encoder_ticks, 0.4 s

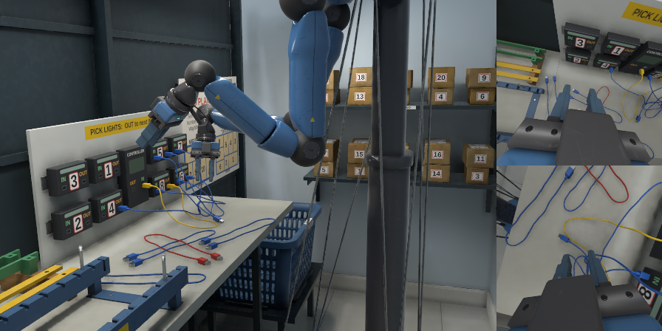R joints -8 13 89 22 -103 -106, 493 -77 147, -8 35 -93, 88 47 10, 34. L joints 29 -7 139 20 -91 -21, 458 338 332, 70 0 -71, -1 -100 0, 34. Torso joints 826. Base. Camera -189 1410 495, 33 -93 -19, -94 -33 -3
1958,2194,3063,2295,877,838,34,2380,1969,3630,2279,1010,1805,34,826,0,0,2048

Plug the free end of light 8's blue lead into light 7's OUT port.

1929,2207,3018,2246,836,668,34,2380,1969,3630,2279,1010,1804,34,826,0,0,2048
